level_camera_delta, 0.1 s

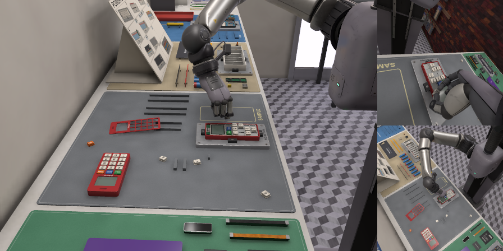R 83 429 791, 8 98 20, 42 15 -89, 3, tips 15 27 91, 15 49 92, 6 36 57, -8 35 50. Base. Camera 473, 0 50 87, 100 1 0

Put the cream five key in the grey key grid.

R529501478501541498497t500502499i501498499m500500500r500500500
